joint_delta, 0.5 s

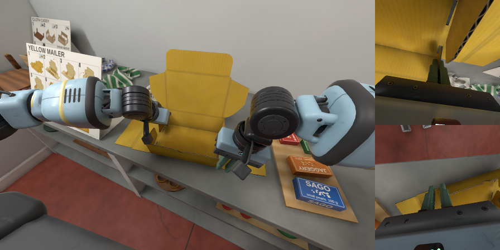R joints 128 26 -94 112 95 -75 84, 441 -21 858, -1 22 -98, -3 98 22, 14. L joints 118 51 -93 115 52 -73 73, 586 234 830, 56 2 -83, -4 100 0, 3. Torso joints 317. Base. Camera 219 22 1220, 68 19 -70, 27 -96 0

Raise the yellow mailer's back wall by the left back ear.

R482435498416491500481500 L473513490533401517544501
